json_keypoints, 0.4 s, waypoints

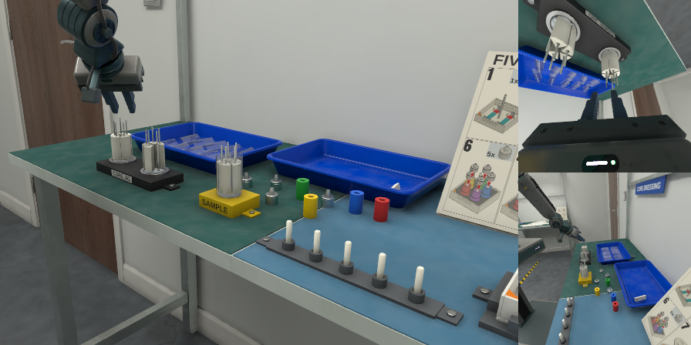R 483 215 142, 37 58 -73, -85 52 -3, 23. Base. Camera 211 -678 304, 53 79 -31, 83 -55 2
{"arm": {"points": [438.6, 145.6, 229.6, 501.7, 203.5, 143.0, 465.2, 225.7, 141.8]}, "base": [0.0, 0.0, 0.000]}

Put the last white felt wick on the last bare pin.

{"arm": {"points": [475.7, 140.2, 262.5, 538.3, 181.6, 160.4, 458.8, 176.1, 142.1]}, "base": [0.2, 0.0, 0.000]}
